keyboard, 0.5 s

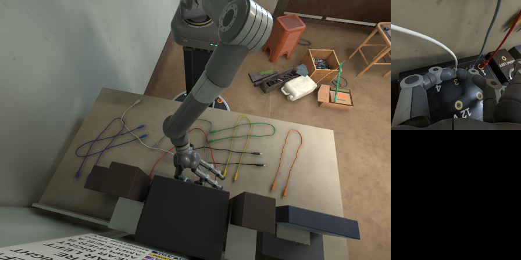R -6 816 128, 24 72 -65, 93 -37 -7, 4, tips 0 -17 158, 30 124 157, 0 10 162, -30 124 157. Base. Camera 863, 0 90 43, 100 0 0

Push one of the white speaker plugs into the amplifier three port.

> f3 w3 k1 z6 thumb 0 -11 4 middle 0 16 7 ring 0 -1 1
